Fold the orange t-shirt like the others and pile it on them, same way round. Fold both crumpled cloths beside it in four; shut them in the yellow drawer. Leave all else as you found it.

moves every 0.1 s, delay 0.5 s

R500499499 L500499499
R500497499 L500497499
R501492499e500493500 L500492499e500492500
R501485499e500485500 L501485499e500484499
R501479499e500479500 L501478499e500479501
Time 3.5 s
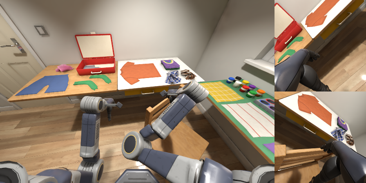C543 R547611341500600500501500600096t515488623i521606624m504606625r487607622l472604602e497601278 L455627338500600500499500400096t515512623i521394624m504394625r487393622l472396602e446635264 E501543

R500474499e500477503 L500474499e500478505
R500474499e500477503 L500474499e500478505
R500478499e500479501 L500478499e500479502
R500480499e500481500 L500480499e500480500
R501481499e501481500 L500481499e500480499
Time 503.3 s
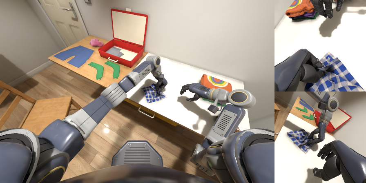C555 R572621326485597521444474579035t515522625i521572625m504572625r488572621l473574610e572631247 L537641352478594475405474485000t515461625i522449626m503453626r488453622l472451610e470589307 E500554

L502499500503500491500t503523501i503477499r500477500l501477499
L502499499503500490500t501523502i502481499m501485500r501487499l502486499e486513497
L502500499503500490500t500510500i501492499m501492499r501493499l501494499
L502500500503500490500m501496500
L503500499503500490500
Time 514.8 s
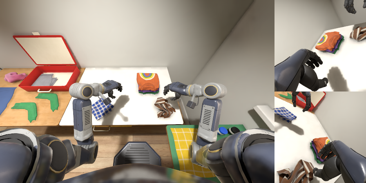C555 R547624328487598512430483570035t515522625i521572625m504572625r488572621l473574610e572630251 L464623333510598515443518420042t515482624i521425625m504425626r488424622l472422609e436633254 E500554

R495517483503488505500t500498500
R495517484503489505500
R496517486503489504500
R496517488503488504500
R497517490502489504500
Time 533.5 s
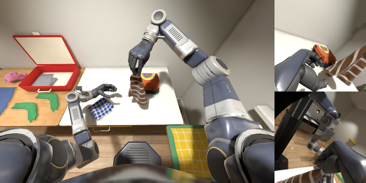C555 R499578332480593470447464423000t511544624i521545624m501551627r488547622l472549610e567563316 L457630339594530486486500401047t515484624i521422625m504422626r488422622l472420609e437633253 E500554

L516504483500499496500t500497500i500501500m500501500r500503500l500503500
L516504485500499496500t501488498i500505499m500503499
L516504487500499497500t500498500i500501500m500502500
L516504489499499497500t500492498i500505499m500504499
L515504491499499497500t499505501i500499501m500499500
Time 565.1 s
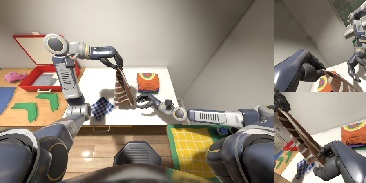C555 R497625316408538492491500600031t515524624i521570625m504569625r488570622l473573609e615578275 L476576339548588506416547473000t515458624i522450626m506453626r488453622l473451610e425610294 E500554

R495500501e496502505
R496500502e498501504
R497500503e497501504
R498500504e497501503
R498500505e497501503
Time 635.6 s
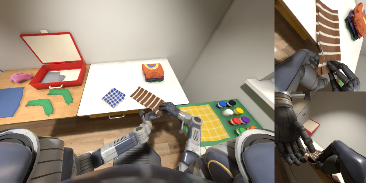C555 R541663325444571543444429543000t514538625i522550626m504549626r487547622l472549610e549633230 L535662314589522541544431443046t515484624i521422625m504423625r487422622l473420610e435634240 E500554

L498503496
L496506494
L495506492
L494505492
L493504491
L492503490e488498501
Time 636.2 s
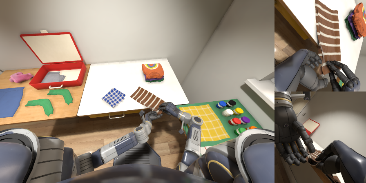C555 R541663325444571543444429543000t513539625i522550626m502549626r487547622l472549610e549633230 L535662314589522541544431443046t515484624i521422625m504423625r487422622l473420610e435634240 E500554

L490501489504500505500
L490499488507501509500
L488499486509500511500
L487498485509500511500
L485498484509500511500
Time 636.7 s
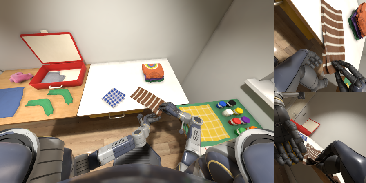C555 R541663325444571543444429543000t513539625i522550626m502549626r487547622l472549610e550633230 L532665310589522541544431443046t515484624i521422625m504423625r487422622l473420610e431633239 E500554

L484499482509500511500
L483499481509500511500
L483498482509500510500
L489498488505500506500
hold
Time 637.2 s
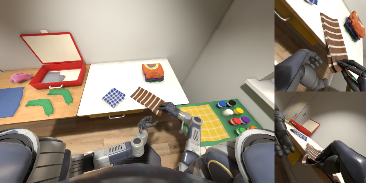C555 R541663325444571543444429543000t513539625i522550626m502549626r487547622l472549610e550633230 L525665303584532544554448434046t515484624i521422625m504423625r487422622l473420610e425632239 E500554

hold
hold
hold
R499492500498500497500
R497485501496500495500
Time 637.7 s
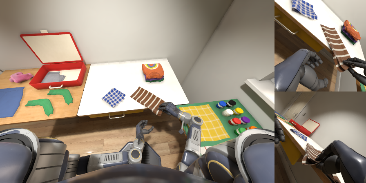C555 R541663325444571543444429543000t513539625i522550626m502549626r487547622l472549610e550633230 L518665295578539549561466428046t515484624i521422625m504423625r487422622l473420610e420630240 E500554

R496482501495500494500
R496483501495500494500
R496484502496500494500
R495485503496500494500
R495486503496500495500
R495487503496500495500
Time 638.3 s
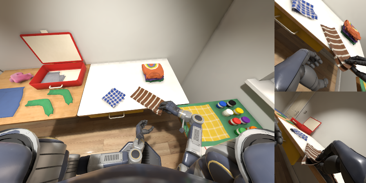C555 R541660325447575540441434546000t513540625i522550626m502549626r487547622l472549610e550633229 L518665295578539548561466429046t515484624i521422625m504423625r487422622l473420610e420630240 E500554

R494487504496500495500
R493488504496500495500
R492488505496500494500
R492489505496500494500
R491489506496500495500
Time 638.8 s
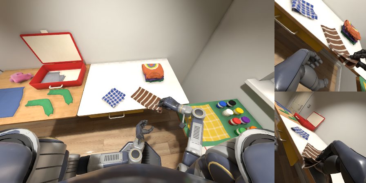C555 R539652327456583533434445551000t513540625i522550626m502549626r487547622l472549610e550633230 L518665295578539548561466429046t515484624i521422625m504423625r487422622l473420610e420630240 E500554

R491490506495500495500
R491490506496500495500
R491491506496500494500
R490491507495500493500
R489491507493500492500
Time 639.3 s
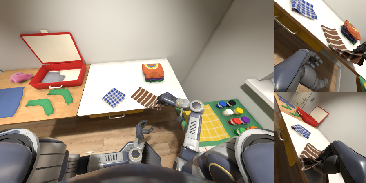C555 R535646329465590526429456555000t513540625i522550626m502549626r487547622l472549610e549634235 L518665295578539548561466429046t515484624i521422625m504423625r487422622l473420610e420630240 E500554

R489490507493500491500
R488491508493500491500e484495528
R487492509493500491500
R487493509493500491500
R487495509493500491500
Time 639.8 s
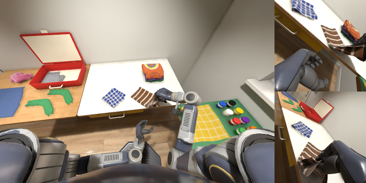C555 R531641333476595518425470559000t513540625i522550626m502549626r487547622l472549610e546634245 L518665295578539548561466429046t515484624i521422625m504423625r487422622l473420610e420630240 E500554

R487496509493500491500
R487498509494500491500
R487500509494500492500
R487501509494500493500
R486502510494500493500
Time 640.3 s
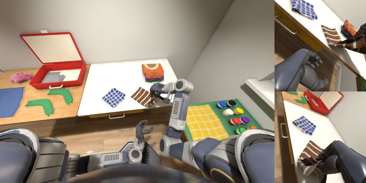C555 R525638338493600504422492562000t513540624i522550626m502549626r487547622l472549610e538632259 L518665295578539549561466429046t515484624i521422625m504423625r487422622l473420610e420630240 E500554

R486503510495500492500
R487504510495500492500
R487505510494499493500
R488505509494500493500
R489505508496500494500
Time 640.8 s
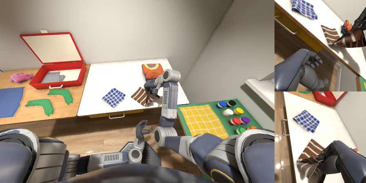C555 R519638342507599492422510562000t513540624i522550626m502550626r487547622l472549610e532627270 L518665295578539549561466429046t515484624i521422625m504423625r487422622l473420610e420630240 E500554

R488506508497500495500
R489507508497500496500 L500500499
R489508507497500496500
R490508507497500496500
R490509507497500496500
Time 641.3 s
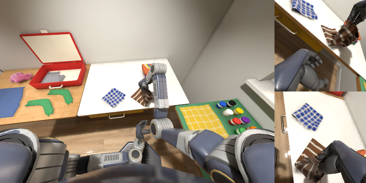C555 R511641348522595480425530559000t513541624i522550626m502550626r487547622l472549610e528621279 L518665295578539549561466429046t515484624i521422625m504423625r487422622l473420610e420630240 E500554

R490510507497500496500
R491510506497500496500
R495506503498500497500
hold
hold
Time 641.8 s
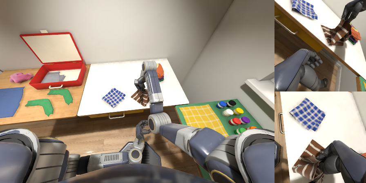C555 R506645352530592474428540556000t513541624i522550626m501550626r487547622l472549610e525617284 L518665295578539548561466429046t515484624i521422625m504423625r487422622l473420610e420630240 E500554

hold
hold
hold
hold
hold
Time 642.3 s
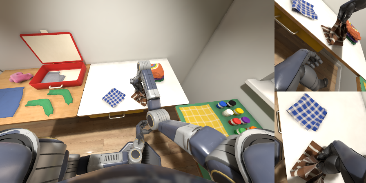C555 R503648354535589470430546555000t513541624i522550626m501550626r487547622l472549610e523614287 L518665295578539548561466429046t515484624i521422625m504423625r487422622l473420610e420630240 E500554

hold
hold
hold
R498502501
R496505502
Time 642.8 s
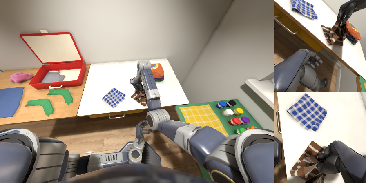C555 R503648354535589470430546555000t513541624i522550626m501550626r487547622l472549610e523614287 L518665295578539548561466429046t515484624i521422625m504423625r487422622l473420610e420630240 E500554

R496505503499500499500
R496505502
R497505502499500499500
R497506502
R496506503500500499500
R496506502500500499500
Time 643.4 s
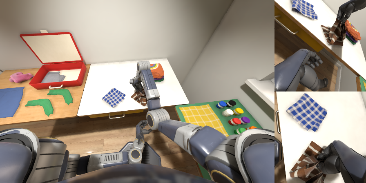C555 R502650355535589470430546555000t513541624i522550626m501550626r487547622l472549610e523613288 L518665295578539548561466429046t515484624i521422625m504423625r487422622l473420610e420630240 E500554

R496506502499500499500
R496506502499500499500
R497506503500500499500
R497506503500500499500
R496506502
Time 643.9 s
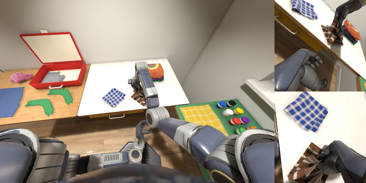C555 R500653357537588469431548554000t513541624i522550626m501550626r487547622l472549610e522611290 L518665295578539548561466429046t515484624i521422625m504423625r487422622l473420610e420630240 E500554

R496507502
R496507502500500500500
R497506503
R498503501500500499500
hold
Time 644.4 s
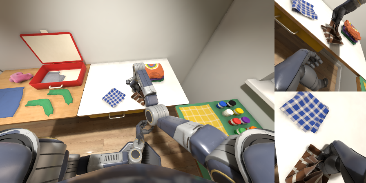C555 R498657359539586467432550553000t513541624i522550626m501550626r487547622l472549610e521609292 L518665295578539548561466429046t515484624i521422625m504423625r487422622l473420610e420630240 E500554

R500499499500500500500
hold
Rt507537480i496477489r500501500l500501500
R498500500503499502500t505524489i498489495m502497497r499509501l498506501
R496501502506499505500t503495499i499513501m502515500r498524503l497520502
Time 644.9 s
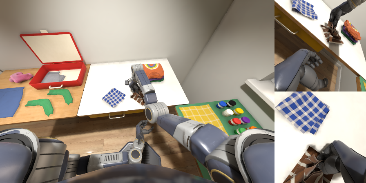C555 R496660360539586467432551553000t513541624i522550626m501550626r487547622l472549610e521607293 L518665295578539548561466429046t515484624i521422625m504423625r487422622l473420610e420630240 E500554

R496501501506499506500t502474501i499525501m501524500r498530501l499527501
R498499501505500506500t502469501i499528499m501524500r501521499l502526499
R498499501505500507500i499520498m502514499r503509498
R498499501505500507500t500490499i500509499m501510499r502506498l502508498
R498499501505500507500
R498499501505500507500t500501500m500504500
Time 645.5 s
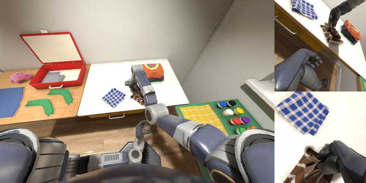C555 R495661361537588471430547554000t513542624i522553626m502553626r486556623l471556611e521609292 L518665295578539548561466429046t515484624i521422625m504423625r487422622l473420610e420630240 E500554

R498499501505500506500
R498499501506500506500
R498499500506500507500
R498498501505500507500
R499498501505500507500
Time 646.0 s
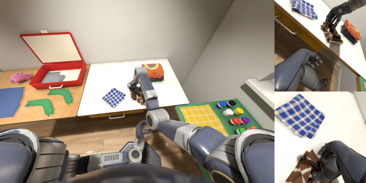C555 R493661362525595480425532558053t515513624i521580625m504579625r488579622l473582609e523614287 L518665295578539548561466429046t515484624i521422625m504423625r487422622l473420610e420630240 E500554

R498498501505500507500
R498498501505500506500e499505492
R498497501505500506500
R498498500505500507500
R499497501505500506500
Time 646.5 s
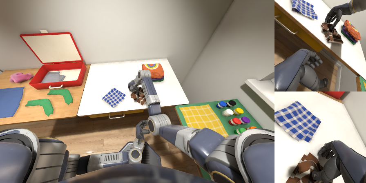C555 R491660364513599490422517560052t515513625i521580626m504581625r488581621l473583609e524618282 L518665295578539548561466429046t515484624i521422625m504423625r487422622l473420610e420630240 E500554

R500498500503500504500
hold
hold
hold
hold
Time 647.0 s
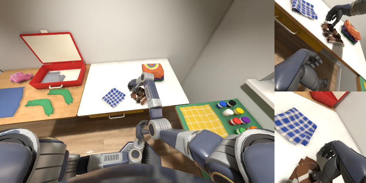C555 R489659365500600500421501561052t515513625i521580626m504581625r488581621l473583609e525621278 L518665295578539548561466429046t515484624i521422625m504423625r487422622l473420610e420630240 E500554

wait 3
R504500500
R506500500
R507499501
R506499502
R506499502
R506499502
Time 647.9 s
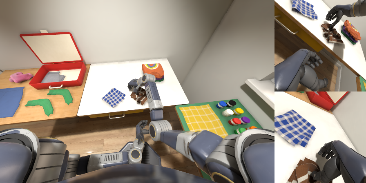C555 R489659365497600502421496561052t515513625i521580626m504581625r488581621l473583609e526622276 L518665295578539548561466429046t515484624i521422625m504423625r487422622l473420610e420630240 E500554

R505499503
R505499503
R505498504
R504498504
R504499505
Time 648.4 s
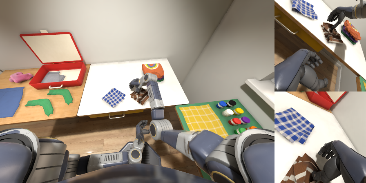C555 R492659367497600502421496561052t515513625i521580626m504581625r488581621l473583609e527622277 L518665295578539548561466429046t515484624i521422625m504423625r487422622l473420610e420630240 E500554

R505499506
R504497506
R503497505
R502498503
R501499501
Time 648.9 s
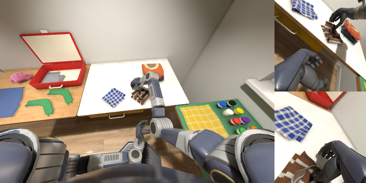C555 R495659369497600502421496561052t515513625i521580626m504581625r488581621l473583609e527621279 L518665295578539548561466429046t515484624i521422625m504423625r487422622l473420610e420630240 E500554

hold
hold
hold
R498500496
R496500494
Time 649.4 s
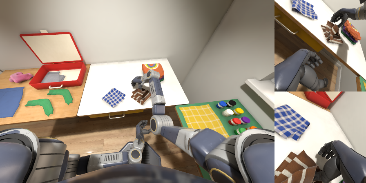C555 R496658372497600502421496561052t515513625i521580626m504581625r488581621l473583609e527619282 L518665295578539548561466429046t515484624i521422625m504423625r487422622l473420610e420630240 E500554

R495500493
R495500493
R495500493
R495500493
R495500493
R495500494
R495500494
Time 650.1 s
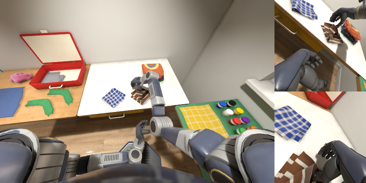C555 R495658370497600502421496561052t515513625i521580626m504581625r488581621l473583609e527620281 L518665295578539548561466429046t515484624i521422625m504423625r487422622l473420610e420630240 E500554

R495500494
R495500495
R495500495
R495500494
R495500494
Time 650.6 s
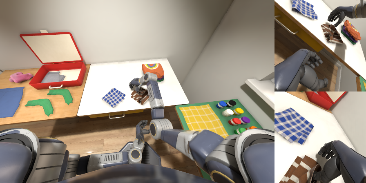C555 R492659367497600502421496561052t515513625i521580626m504581625r488581621l473583609e527622278 L518665295578539548561466429046t515484624i521422625m504423625r487422622l473420610e420630240 E500554

R495501495
R496500496
R497500497
hold
hold
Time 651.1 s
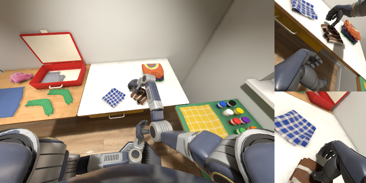C555 R489659364497600502421496561052t515513625i521580626m504581625r488581621l473583609e526623276 L518665295578539548561466429046t515484624i521422625m504423625r487422622l473420610e420630240 E500554

hold
hold
hold
hold
hold
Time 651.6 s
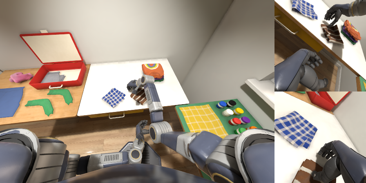C555 R487659363497600502421496561052t515513625i521580626m504581625r488581621l473583609e526623275 L518665295578539548561466429046t515484624i521422625m504423625r487422622l473420610e420630240 E500554

R501493499
R502487499
R503485498
R504487497
R505488497
R506488497
R508488495501500501500
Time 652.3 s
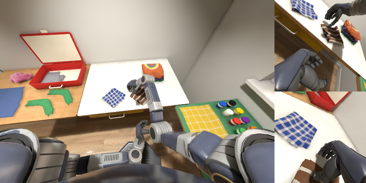C555 R487658363497600502421496561052t515513625i521580626m504581625r488581621l473583609e526623275 L518665295578539548561466429046t515484624i521422625m504423625r487422622l473420610e420630240 E500554

R510489493501500502500
R514490491501500502500
R518490489502500502500
R521490487502500502500
R524491485501500502500
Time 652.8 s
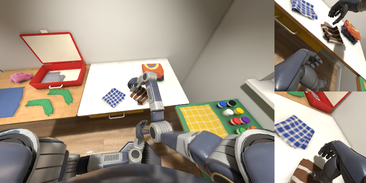C555 R490651362497600503421496561052t515513625i521580626m504581625r488581621l473583609e526623275 L518665295578539548561466429046t515484624i521422625m504423625r487422622l473420610e420630240 E500554

R525491485501500502500e506506489
R525492484502500502500
R525494484502500502500
R526496484501500502500
R526496484501500503500
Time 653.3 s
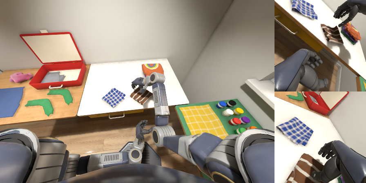C555 R499645357493600506421491561052t515513625i521580626m504581625r488581621l473583609e530626271 L518665295578539548561466429046t515484624i521422625m504423625r487422622l473420610e420630240 E500554

R525497484502500503500
R526498483502501502500
R527498482501501502500
R528498482502500503500
R529499482502500503500
